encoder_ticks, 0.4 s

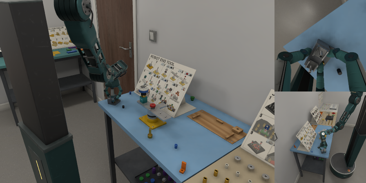R joints -26 20 65 40 -79 96, 431 245 882, 0 0 -100, 25 -97 0, 37, tips 0 -33 152, 21 12 149, -21 12 150. Torso joints 844. Base. Camera -352 -721 1529, 65 62 -44, 69 -73 -2
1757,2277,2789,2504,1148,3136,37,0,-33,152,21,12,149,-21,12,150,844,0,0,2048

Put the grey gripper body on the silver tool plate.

1757,2268,2852,2498,1107,3171,22,0,-11,144,5,3,142,-2,1,140,844,0,0,2048
